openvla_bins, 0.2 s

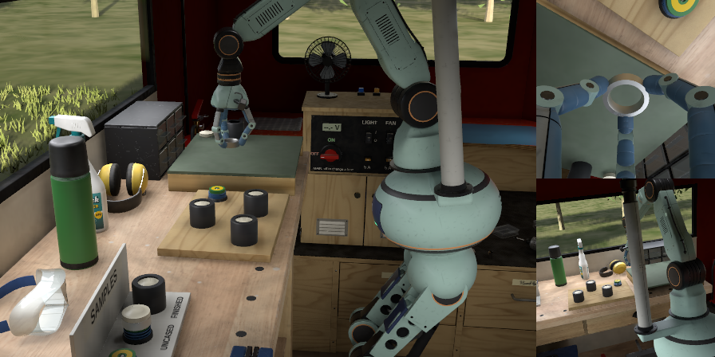R -97 -100 1697, 1 94 34, -99 -3 11, 40, tips 0 -28 146, 25 14 146, -25 14 146. Base. Camera 609, 0 -94 -33

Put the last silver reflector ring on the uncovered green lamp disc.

119 145 96 128 128 128 46 128 128 128 128 128 128 128 128 128 128 128 128
